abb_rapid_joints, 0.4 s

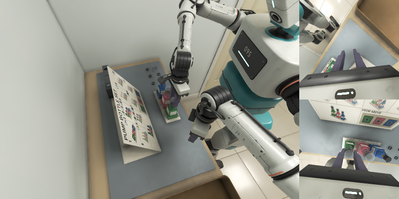R joints 111 2 -111 89 112 -71 65, 412 47 154, 1 0 -100, 26 -97 0, 35. L joints 105 61 -98 126 98 -90 -144, 357 239 177, 0 0 -100, 49 87 0, 35. Torso joints 371. Base. Camera 541 467 754, -1 -59 -81, -100 3 -1
T_ROB_R: MoveAbsJ [111.1,1.6,-111.1,88.9,112.4,-71.3,64.6], vmax, fine, tool0;
T_ROB_R: g_MoveTo 35.0;
T_ROB_L: MoveAbsJ [104.6,61.0,-98.3,126.4,98.2,-89.5,-144.3], vmax, fine, tool0;
T_ROB_L: g_MoveTo 34.6;
Set_torso [371.3];
Set_base [0.0,0.0,0.0];

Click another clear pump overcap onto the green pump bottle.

T_ROB_R: MoveAbsJ [111.2,1.8,-110.6,88.9,112.8,-72.0,64.5], vmax, fine, tool0;
T_ROB_R: g_MoveTo 48.9;
T_ROB_L: MoveAbsJ [104.7,61.0,-98.2,126.5,98.4,-89.6,-144.2], vmax, fine, tool0;
Set_base [0.0,-0.1,0.0];
